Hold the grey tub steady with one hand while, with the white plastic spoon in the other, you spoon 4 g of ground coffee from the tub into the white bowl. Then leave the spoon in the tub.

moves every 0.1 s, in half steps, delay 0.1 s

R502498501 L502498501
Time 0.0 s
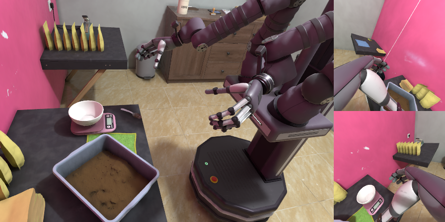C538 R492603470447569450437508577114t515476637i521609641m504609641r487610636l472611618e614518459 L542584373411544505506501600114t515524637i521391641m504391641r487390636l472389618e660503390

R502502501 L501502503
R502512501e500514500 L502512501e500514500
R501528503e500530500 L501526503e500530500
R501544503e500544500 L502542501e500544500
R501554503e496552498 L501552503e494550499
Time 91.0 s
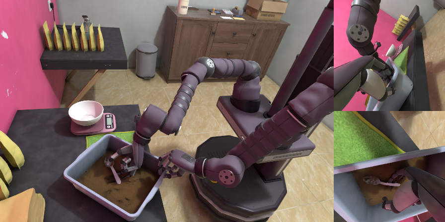C538 R469667375416541465548586486052t516529638i521593641m503599640r491530561l479531556e556603469 L518663369444583500562542433000t515467639i523451640m507453640r491463558l477465552e620556369

hold
hold
hold
hold
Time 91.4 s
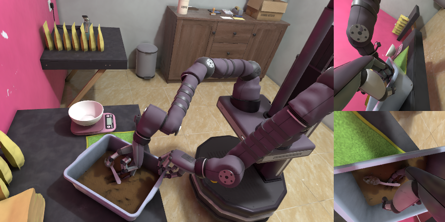C538 R469667375416541465548586486052t516529638i521593641m503599640r491530561l479531556e556603469 L518663369444583500562541433000t515467639i524451640m506453640r491463558l477465552e620556369

hold
Ri500491500m500491500
Ri502492501m500492500
Ri502494501m500494501
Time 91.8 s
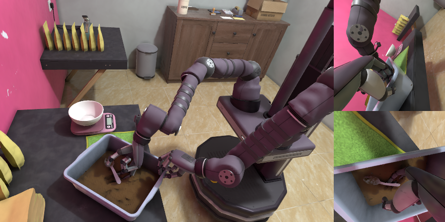C538 R469667375416541465548586486046t516529638i521588641m503593640r491530561l479531556e556603469 L518663369444583500562541433000t515467639i524451640m506453640r491463558l477465552e620556369

Ri501495501m500495502
Rt500499500i500494501m500495502
Ri500493501m500494501
Rt500498501i500493500m500493500
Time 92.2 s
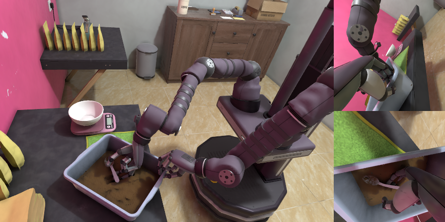C538 R469667375416541465548586486040t516529638i523580642m504587642r491530561l479531556e556603469 L518663369444583500562541433000t515467639i524451640m506453640r491463558l477465552e620556369

Ri499492499m500493500
Rt500498501i499492499m500493500
Rt500498501i499493500m500493500
Ri499494500m500493500
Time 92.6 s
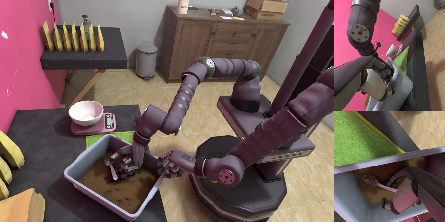C538 R469667375416541465548586486032t516527639i522570641m504578642r491530561l479531556e556603469 L518663369444583500562541433000t515467639i524451640m506453640r491463558l477465552e620556369

Rt500499501i499494500m500493500
Ri500493499m500493499
Rm500493499
Ri500497499m500493499
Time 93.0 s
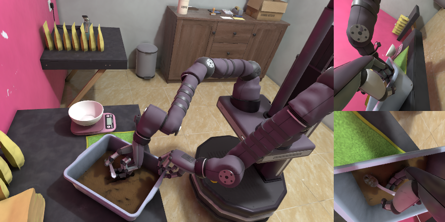C538 R469667375416541465548586486025t516525640i521562641m504568642r491530561l479531556e556603469 L518663369444583500562541433000t515467639i524451640m506453640r491463558l477465552e620556369

Rm500493499
hold
hold
hold
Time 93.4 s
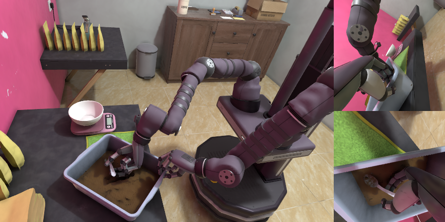C538 R469667375416541465548586486020t516525640i521560640m504560641r491530561l479531556e556603469 L518663369444583500562541433000t515467639i524451640m506453640r491463558l477465552e620556369

hold
hold
hold
hold
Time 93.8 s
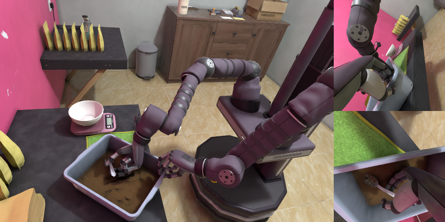C538 R469667375416541465548586486020t516525640i521560640m504560641r491530561l479531556e556603469 L518663369444583500562541433000t515467639i524451640m506453640r491463558l477465552e620556369

hold
hold
hold
hold
hold
hold
hold
Lt497484494m500504498
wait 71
Li497511495m500503499
hold
hold
hold
hold
hold
hold
hold
hold
hold
hold
hold
hold
hold
hold
hold
hold
Rt502515498
Rt502516497
Rt502515497 Lt497485495m499504498
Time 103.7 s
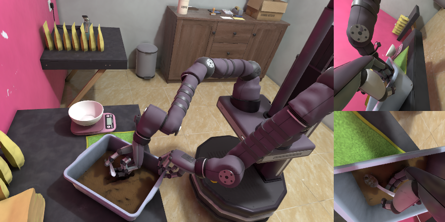C538 R469667375416541465548586486017t517529640i521560640m504560641r491530561l479531556e556603469 L518663369444583500562542433000t515466639i523451640m507453640r491463558l477465552e620556369

hold
hold
Rt500501500
hold
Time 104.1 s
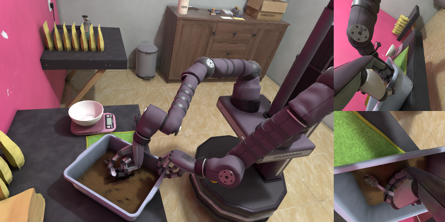C538 R469667375416541465548586486002t519543637i521560640m504560641r491530561l479531556e556603469 L518663369444583500562542433000t515466639i523451640m506453640r491463558l477465552e620556369

hold
hold
hold
hold
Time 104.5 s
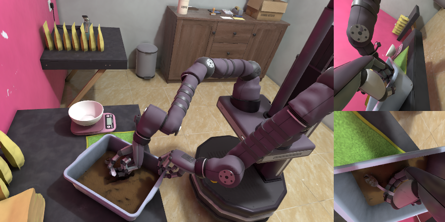C538 R469667375416541465548586486002t518543637i521560640m504560641r491530561l479531556e556603469 L518663369444583500562542433000t515466639i523451640m506453640r491463558l477465552e620556369

hold
Ri500497500m500497500
Ri500496500m500495500
Rt500500499i500496500m500495500
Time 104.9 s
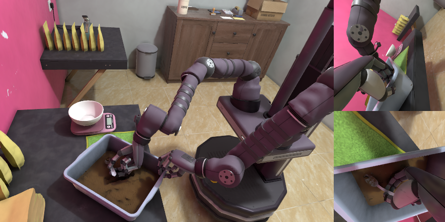C538 R469667375416541465548586486001t518543637i521559641m504559641r491530561l479531556e556603469 L518663369444583500562542433000t515466639i523451640m506453640r491463558l477465552e620556369

Ri500496500m501495499
Rt499503498i500496500m501494499
Rt499505498i500496501m501494499
Rt499507498i500495500m500494499
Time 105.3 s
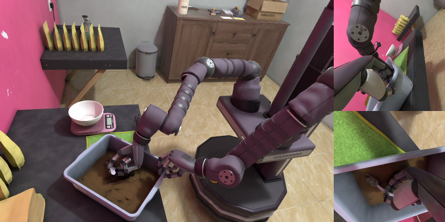C538 R469667375416541465548586486000t518541637i521556641m504554641r491530561l479531556e556603469 L518663369444583500562542433000t515466639i523451640m506453640r491463558l477465552e620556369

Rt499508498i500494498m500496498
Rt499508498i499496498m499499498
hold
Rt498500500i499499499m500502500
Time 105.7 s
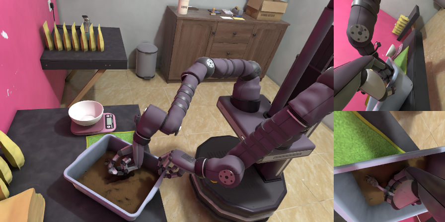C538 R469667375416541465548586486000t517544636i522555642m504553641r491530561l479531556e556603469 L518663369444583500562542433000t515466639i523451640m506453640r491463558l477465552e620556369

Rt498498500i500500499m500502500
Rt499497500m501501499
Ri500498498
Rt501500500i500498499m500499500
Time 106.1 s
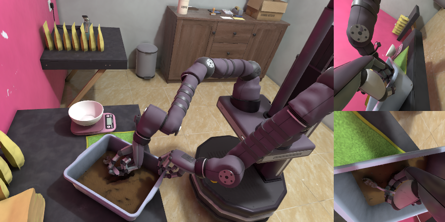C538 R469667375416541465548586486000t515543636i521556641m504555640r491530561l479531556e556603469 L518663369444583500562542433000t515466639i523451640m506453640r491463558l477465552e620556369

Rt500501500
Rt500502500
hold
hold
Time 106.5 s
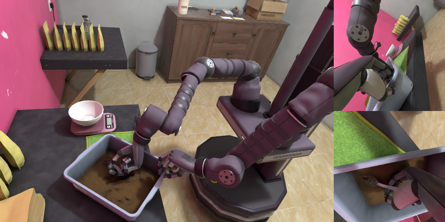C538 R469667375416541465548586486000t515543637i521554640m504554640r491530561l479531556e556603469 L518663369444583500562542433000t515466639i523451640m506453640r491463558l477465552e620556369

hold
hold
hold
hold
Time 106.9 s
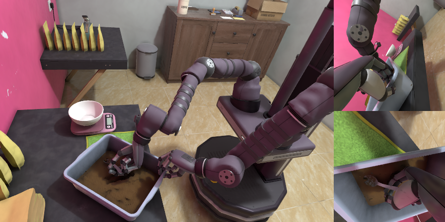C538 R469667375416541465548586486000t515543637i521554640m504554640r491530561l479531556e556603469 L518663369444583500562542433000t515466639i523451640m506453640r491463558l477465552e620556369

hold
hold
hold
hold
hold
hold
hold
hold
hold
hold
Lt496485495m500505497
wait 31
Ri499504500m500505500
Rm500505499
Ri499504500m500505499
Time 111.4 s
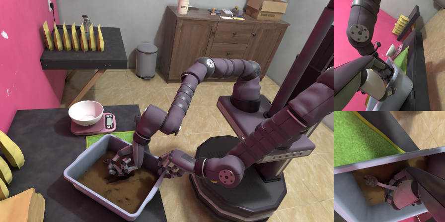C538 R469667375416541465548586486000t516543637i520557640m504557640r491530561l479531556e556603469 L518663369444583500562542433000t515466639i523451640m507453640r491463558l477465552e620556369

Ri500504499m500505499
Ri500504499m500505500
Ri500505500m500506501
Ri500506501m500506501
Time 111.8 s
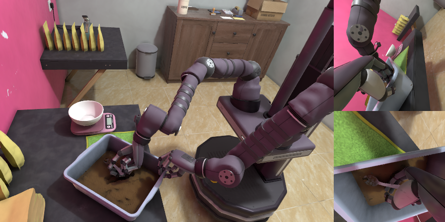C538 R469667375416541465548586486004t516544636i520562640m504563639r491530561l479531556e556603469 L518663369444583500562542433000t515466639i523451640m507453640r491463558l477465552e620556369

Ri500507501m500506501
Ri501506500m500506500
Ri501506500m500506500
Ri501506500m500506500
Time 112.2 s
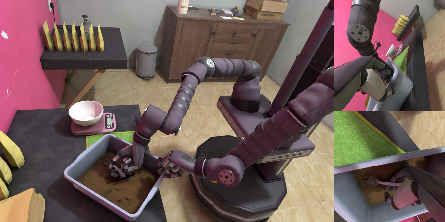C538 R469667375416541465548586486012t516544636i521570640m504571640r491530561l479531556e556603469 L518663369444583500562542433000t515466639i523451640m507453640r491463558l477465552e620556369

Ri500507500m500507500
hold
hold
hold
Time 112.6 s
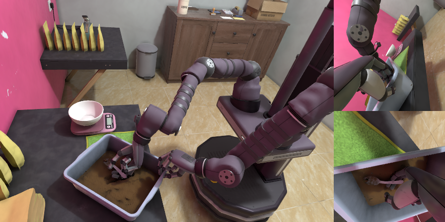C538 R469667375416541465548586486020t516544636i521578640m504579640r491530561l479531556e556603469 L518663369444583500562542433000t515466639i523451640m507453640r491463558l477465552e620556369

hold
hold
R501494503
R499490502499500502500
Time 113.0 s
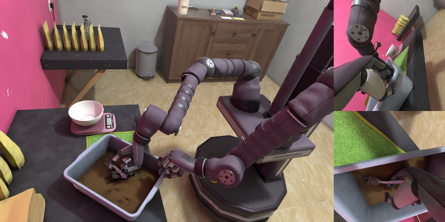C538 R469667375416541465548586486020t515544636i521578640m504579640r491530561l479531556e556603469 L518663369444583500562542433000t515466639i523451640m507453640r491463558l477465552e620556369

R496486503498500504500
R496486503497500505500
R496484503
R498484504497502505500
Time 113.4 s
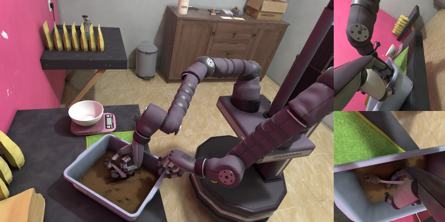C538 R468666375415540464547587485020t515544636i521578640m504579640r491530561l479531556e556602470 L518663369444583500562542433000t515466639i523451640m507453640r491463558l477465552e620556369

R499484502
R499488502500500504500
R498490504
Li498510495
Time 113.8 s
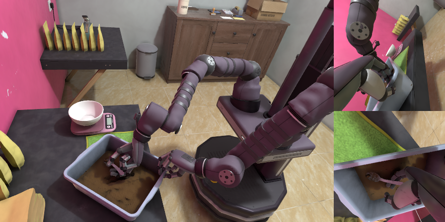C538 R468663375414537464545588484020t515544636i521578640m504579640r491530561l479531556e556601470 L518663369444583500562542433000t515466639i523451640m507453640r491463558l477465552e620556369

R501496503
hold
hold
hold
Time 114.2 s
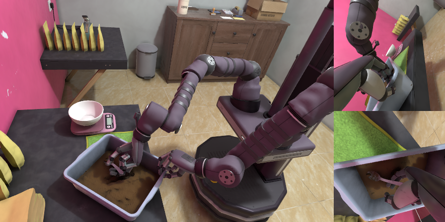C538 R467663375414537464544588485020t515544636i521578640m504579640r491530561l479531556e556601470 L518663369444583500562542433000t515466639i523451640m507453640r491463558l477465552e620556369

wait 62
Lt497485495i498509496
hold
hold
hold
hold
Rt504517491
hold
Rt503514491
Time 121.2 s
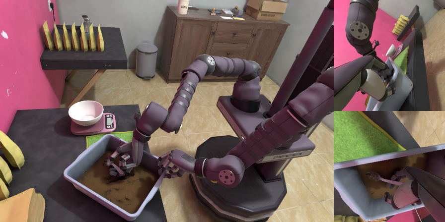C538 R467663375414537464544588485010t518553632i521578640m504579640r491530561l479531556e556601470 L518663369444583500562542433000t515466639i523450640m507453640r491463558l477465552e620556369

Rt502507495
hold
hold
hold
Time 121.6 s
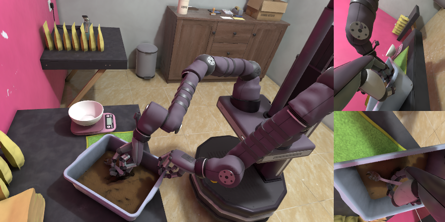C538 R467663375414537464544588485000t520563625i521578640m504579640r491530561l479531556e556601470 L518663369444583500562542433000t515466639i523450640m507453640r491463558l477465552e620556369

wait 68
Ri500505500m500505500
hold
hold
hold
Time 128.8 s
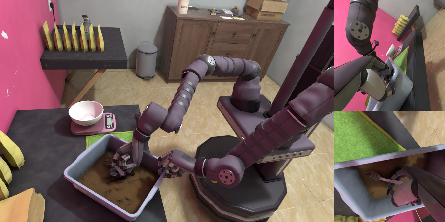C538 R467663375414537464544588485004t520564625i521583640m504584640r491530561l479531556e556601470 L518663369444583500562542433000t515466639i523450640m507453640r491463558l477465552e620556369

hold
hold
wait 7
Rt500503497
Rt501506494
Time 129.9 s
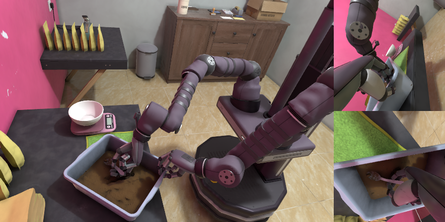C538 R467663375414537464544588485004t520564624i521583640m504584640r491530561l479531556e556601470 L518663369444583500562542433000t515466639i523450640m507453640r491463558l477465552e620556369

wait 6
Rt500500501
hold
hold
hold
hold
hold
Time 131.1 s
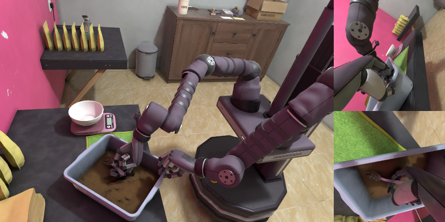C538 R467663375414537464544588485000t521570620i521583640m504584640r491530561l479531556e556601470 L518663369444583500562542433000t515466639i523450640m506453640r491463558l477465552e620556369

hold
hold
hold
hold
hold
hold
hold
hold
hold
hold
hold
hold
hold
hold
hold
hold
hold
hold
hold
hold
hold
hold
hold
hold
hold
hold
hold
hold
hold
Lm499506497
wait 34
Ri500498500m500498500
Ri501495501m500494501
hold
Ri501495501m500494500
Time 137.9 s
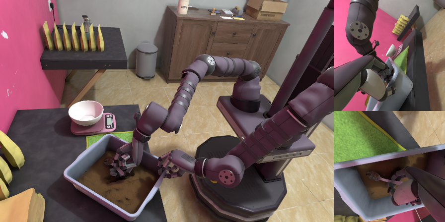C538 R467663375414537464544588485000t521570620i522579641m504580641r491530561l479531556e556601470 L518663369444583500562541433000t515466639i523450640m506453640r491463558l477465552e620556369

Ri500494500m500493499
Ri500493500
Ri499493500m500497500
Rt500500501i499493499
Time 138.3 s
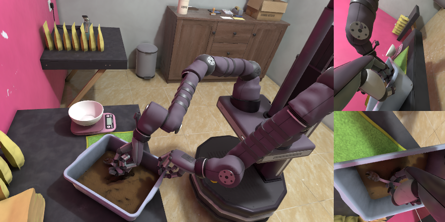C538 R467663375414537464544588485000t521569620i522573642m504573640r491530561l479531556e556601470 L518663369444583500562541433000t515466639i523451640m506453640r491463558l477465552e620556369

Rt501502500i499493499
Rt502504499
Rt502505498
Rt502505498
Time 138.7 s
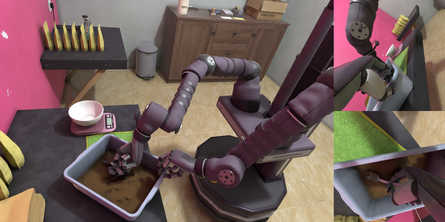C538 R467663375414537464544588485000t522570622i521571642m504572640r491530561l479531556e556601470 L518663369444583500562541433000t515466639i523451640m506453640r491463558l477465552e620556369

Rt502504499
hold
hold
hold
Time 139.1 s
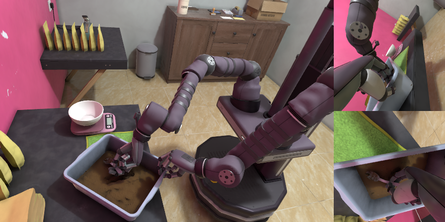C538 R467663375414537464544588485000t522571622i522572642m504572640r491530561l479531556e556601470 L518663369444583500562541433000t515466639i523451640m506453640r491463558l477465552e620556369

hold
hold
hold
hold
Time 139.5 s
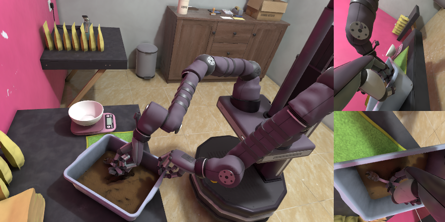C538 R467663375414537464544588485000t522571622i522572642m504572640r491530561l479531556e556601470 L518663369444583500562541433000t515466639i523450640m506453640r491463558l477465552e620556369

hold
hold
hold
hold
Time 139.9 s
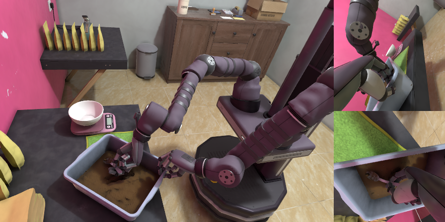C538 R467663375414537464544588485000t522571622i522572642m504572640r491530561l479531556e556601470 L518663369444583500562541433000t515466639i523450640m506453640r491463558l477465552e620556369

hold
hold
hold
hold
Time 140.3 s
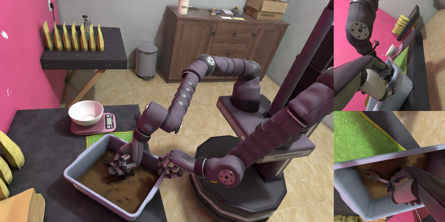C538 R467663375414537464544588485000t522571622i522572642m504572640r491530561l479531556e556601470 L518663369444583500562541433000t515466639i523451640m506453640r491463558l477465552e620556369

hold
hold
hold
Lt496486495m500505497
hold
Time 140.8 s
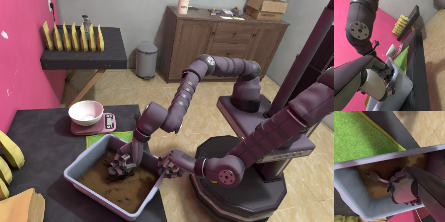C538 R467663375414537464544588485000t523571622i522572642m504572640r491530561l479531556e556601470 L518663369444583500562541433000t515466639i523451640m506453640r491463558l477465552e620556369

hold
hold
hold
hold
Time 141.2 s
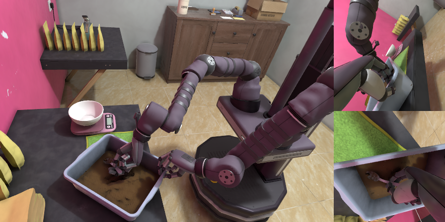C538 R467663375414537464544588485000t523571622i522572642m504572640r491530561l479531556e556601470 L518663369444583500562541433000t514467639i523451640m506453640r491463558l477465552e620556369

hold
hold
hold
hold
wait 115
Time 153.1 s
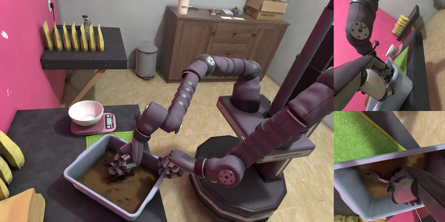C538 R467663375414537464544588485000t523571622i522572642m504572640r491530561l479531556e556601470 L518663369444583500562541433000t514467639i523451640m506453640r491463558l477465552e620556369

hold
hold
hold
hold
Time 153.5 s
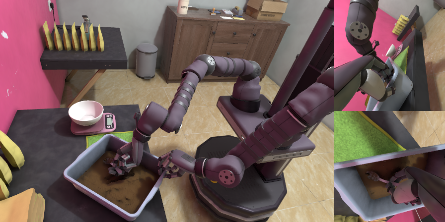C538 R467663375414537464544588485000t523571622i522572642m504572640r491530561l479531556e556601470 L518663369444583500562541433000t514467639i523451640m506453640r491463558l477465552e620556369

hold
hold
hold
hold
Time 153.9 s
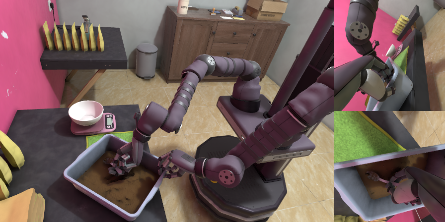C538 R467663375414537464544588485000t523571622i522572642m504572640r491530561l479531556e556601470 L518663369444583500562541433000t514467639i523451640m506453640r491463558l477465552e620556369

hold
hold
hold
hold
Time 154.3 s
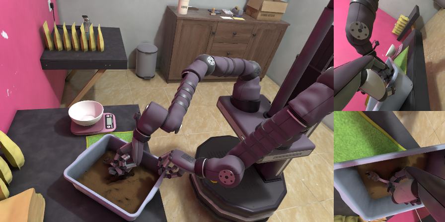C538 R467663375414537464544588485000t523571622i522572642m504572640r491530561l479531556e556601470 L518663369444583500562541433000t514467639i523451640m506453640r491463558l477465552e620556369

hold
hold
hold
hold
